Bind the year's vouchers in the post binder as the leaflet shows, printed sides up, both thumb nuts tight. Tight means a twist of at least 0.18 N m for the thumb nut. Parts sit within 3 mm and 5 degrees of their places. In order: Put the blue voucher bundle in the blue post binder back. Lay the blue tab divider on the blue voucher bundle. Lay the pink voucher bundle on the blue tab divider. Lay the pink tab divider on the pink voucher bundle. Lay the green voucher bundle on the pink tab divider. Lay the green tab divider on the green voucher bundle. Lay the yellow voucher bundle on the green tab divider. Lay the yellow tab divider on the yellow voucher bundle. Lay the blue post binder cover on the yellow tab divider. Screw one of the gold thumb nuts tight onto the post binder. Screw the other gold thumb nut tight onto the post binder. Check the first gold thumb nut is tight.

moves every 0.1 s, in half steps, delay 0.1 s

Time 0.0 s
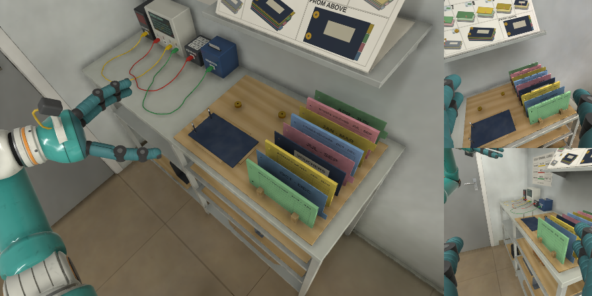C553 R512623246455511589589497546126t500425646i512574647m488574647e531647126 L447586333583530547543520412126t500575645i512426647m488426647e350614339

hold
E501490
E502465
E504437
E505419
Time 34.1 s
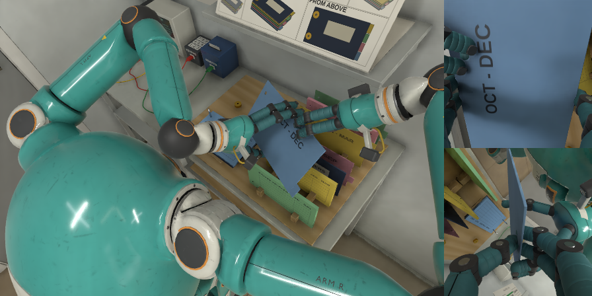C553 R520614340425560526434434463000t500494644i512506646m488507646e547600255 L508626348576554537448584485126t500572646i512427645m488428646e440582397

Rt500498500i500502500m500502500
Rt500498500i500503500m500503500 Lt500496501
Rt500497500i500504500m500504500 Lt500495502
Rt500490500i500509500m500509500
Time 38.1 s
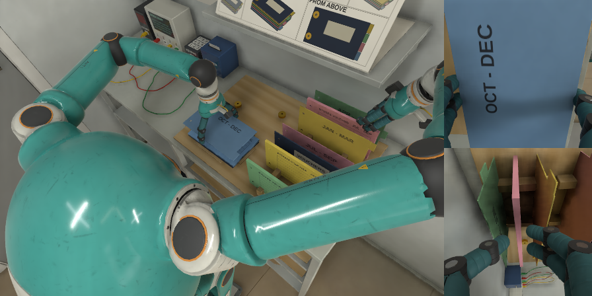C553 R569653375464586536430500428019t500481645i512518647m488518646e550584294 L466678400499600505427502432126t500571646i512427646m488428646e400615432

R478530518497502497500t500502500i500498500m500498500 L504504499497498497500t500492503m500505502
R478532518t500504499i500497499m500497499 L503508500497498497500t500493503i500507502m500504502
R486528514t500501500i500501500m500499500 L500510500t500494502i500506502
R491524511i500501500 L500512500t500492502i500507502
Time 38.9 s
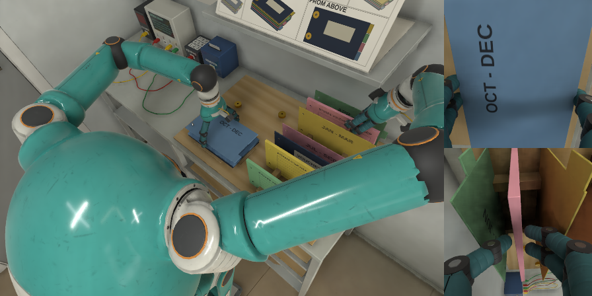C553 R565662380465587535429500429015t500484645i512516646m488515646e550585299 L466683400500600503427502431126t500571646i512427646m488428646e399618432

L500532500
L500520500
L500506500
Ri500500501 L499502499t500490503i500510503m500507502
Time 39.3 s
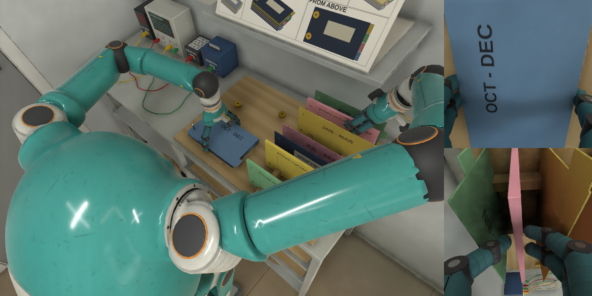C553 R564663380465587535429500429015t500484645i512515646m488515646e550585299 L466688400500600503427503431126t500572646i512427646m488428646e400622432

hold
hold
Ri500499500
R499502499501498501500t500504500i500494500m500496500 Lt500495501i500505501m500503501
R496502498 L500504500t500501500i500499500m500500501
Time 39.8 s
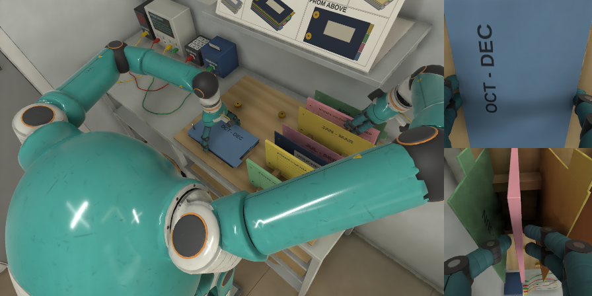C553 R564663380465587535430500429014t500484645i512515647m488515646e550585299 L466688400500600503427503431126t500571646i512427646m488428646e399622432

Rt500504500i500494499m500495500 Lt500502500i500499500m500499500
Rt500504500i500494499m500495500 L500498500t500503499i500498500m500498500
Rt500499500i500499499m500495500 L499486499t500504498i500497499m500497498
Ri500499500m500495500 L500472497501500499500t500510495i500492496m500491495
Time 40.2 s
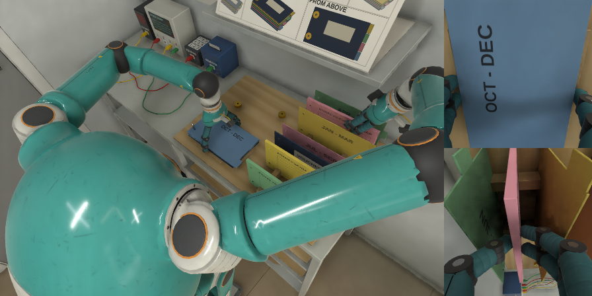C553 R564663380464586535430500429006t500487646i512510647m488510647e550585299 L466688400500600503427502431126t500574646i512424645m488425646e400622432

Rt500507497i500494498m500496498 L503454497502502496500t500517489i500485490m500484490
Rt500520491i500485494m500488494 L504442493503502494500
Rt500530483i500478488m500481489 L506440486506504492500
R501496499t500531481i500476487m500478488 L508440479509506489500t500504497
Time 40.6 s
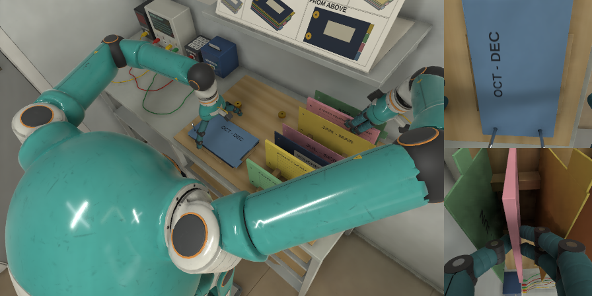C553 R564663380464586535430500429003t500489645i512508647m488508646e550585299 L467678399503600505427506432126t500589636i512411637m488411637e399617433

R509480492 L511444473510506488500m500499499
R517460483t500529482i500476487 L512448472510508485500
R528436474 L512450469512508483500
R535416467m500477488 L512450469512508483500
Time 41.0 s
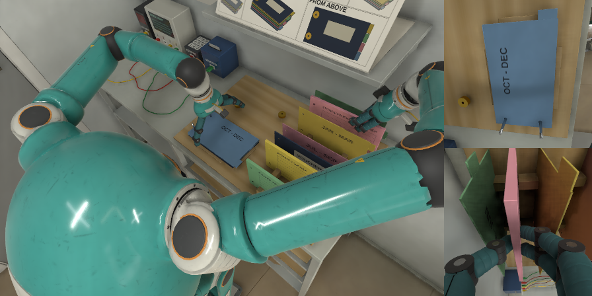C553 R566657377464587535430500428002t500489645i512508646m488508646e550584297 L469666394514598512424519437126t500592634i512409635m488409636e401610432

R538408464 L514450468512508483500
R535410464 L512452469512508483500
R535410464 L512452469512508483500
R528414460 L512452469512508483500
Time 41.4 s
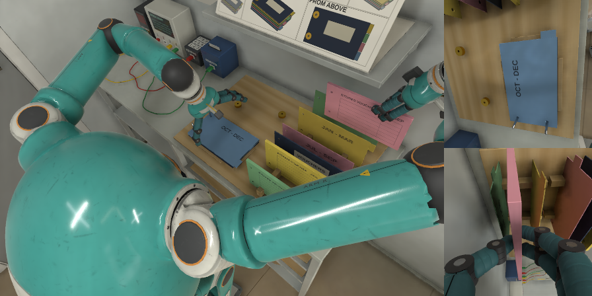C553 R574638369465587535430500429002t500490644i512508646m488508646e549581291 L472655387528594519424534444126t500592634i512409635m488409636e405604431

R501432446 L513450471513508482500
R471454431 L512452469512508483500
R447472424 L512452469512508483500
R435484423500500503500 L512450469512508483500
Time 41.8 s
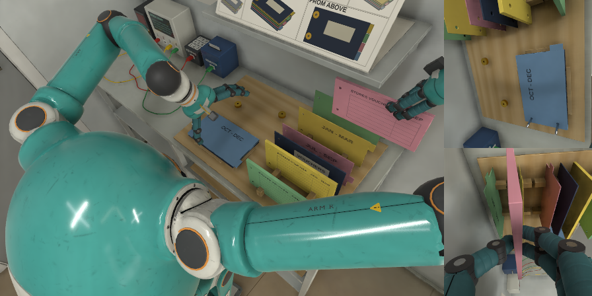C553 R572625357465587535430501429002t500490644i512508646m488509646e549582280 L475644381541588526426548452126t500592634i512409635m488409636e409597428

R430490426e501580414 L513452471512508483500
R430490429498500504500e492570425 L513452471513508485500
R431488445494502511500 L511452471513508485500
R432484466490506521500 L511452471512508483500
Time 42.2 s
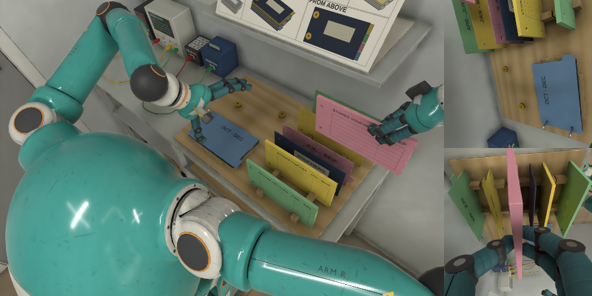C553 R558623341464586535429499429002t500490644i512508646m488509646e549598260 L478633374553579531431561462126t500592634i512409635m488409636e414590424

R438486487487508529500 L512454472512508483500
R445488500485510534500 L515452472513508482500
R449488504484510532500 L516454468512508483500
R449488504484510532500t500528483m500476486 L519458465512508483500
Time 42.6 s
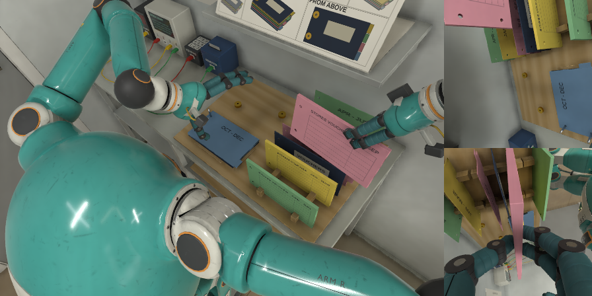C553 R544620339449581530427478436002t500490644i512508646m488509646e548601257 L482623368565568534437573472126t500592634i512409635m488409636e418582419

R449488504486512532500 L528468462510508485500
R449488504486512532500 L539482460507506487500
R452488504484512532500 L546502462504504493500
R452490504484512532500 L548516463
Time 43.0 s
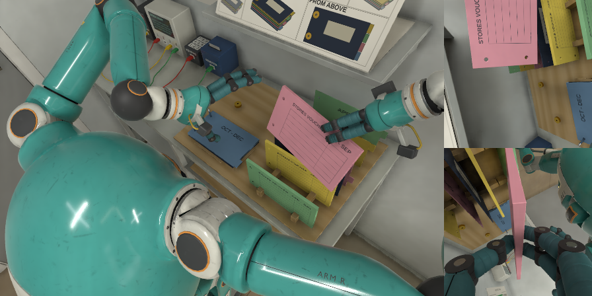C553 R533617340434570526430454446002t500490644i512508646m488509646e548600257 L489617360572560535444580480126t500592634i512409635m488409636e424577412

R449490504486512532500 L549522464
R452490502488510531500 L548524466
R463490502490508524500 L548526466
R477494502493506515500 L546524467
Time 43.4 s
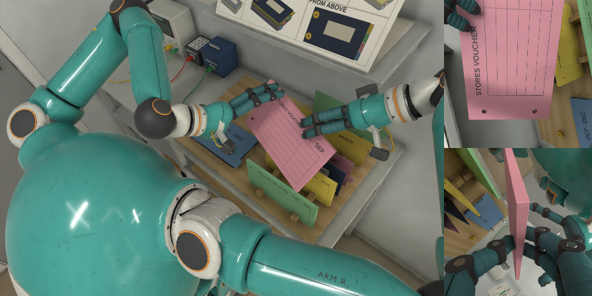C553 R522615340422557525438434457001t500490644i512508646m488509646e548601257 L499622352573559535444580481126t500592634i512409635m488409636e433579404

R489498503497504508500 L535518475
L523512484
Ri500475486 L512506492
hold
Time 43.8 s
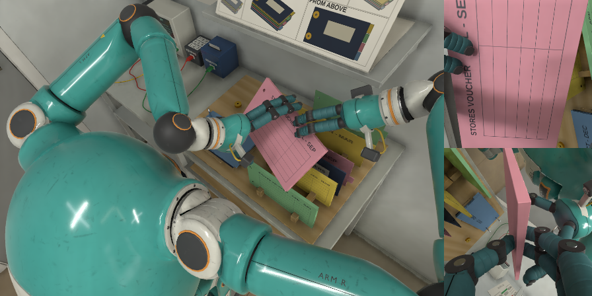C553 R520614341420554526441430460001t500490644i512508646m488509646e548601256 L506626347573559535444580481126t500592634i512409635m488409636e439581397

hold
hold
L503500503503498497500t500493505i500508506m500509506
L507500507507496496500t500489508i500512509m500513509
Li500512508m500512508
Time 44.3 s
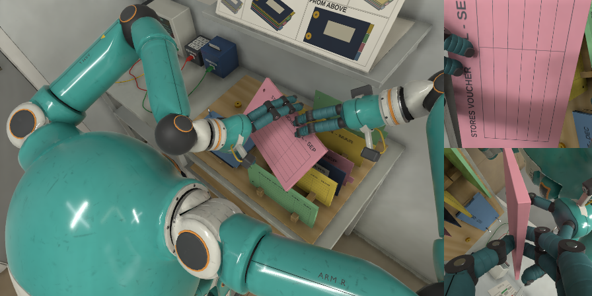C553 R520614341420554526441430460001t500490644i512508646m488509646e548601256 L506626348573558536445582481126t500589636i512412638m488413638e440581397

Lt500490507i500513508m500512507
Lt500489505i500513505m500512504
Lt500490503i500506502m500501500
Lt500499500i500503501m500502501
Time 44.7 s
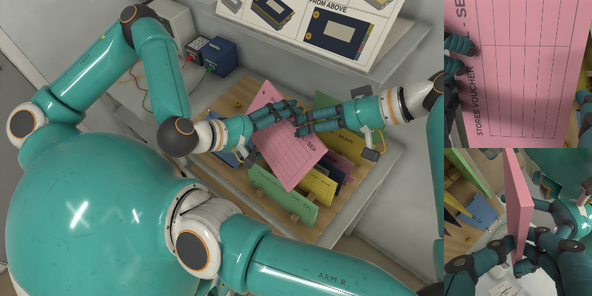C553 R520614341420554526441430460001t500490644i512508646m488509647e548601256 L507625348574556538446582482126t500575645i512425646m488426646e440581396

Lt500492503i500510504m500509504
Lt500479505i500521506m500521506
Rt500527484 Lt500468506i500529507m500528507
Lt500478505i500522506m500521505
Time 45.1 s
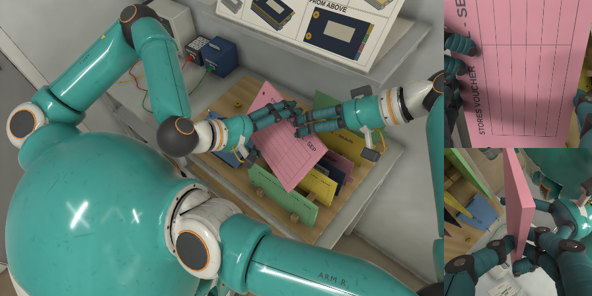C553 R520614341420554525441430460001t500490644i512508646m488508646e548601256 L507625348574556538446582482125t500570647i512427646m488428647e440581396

Lt500474506i500527505m500525504
Lt500475506i500526505
Li500525505m500523504
R500500500
hold
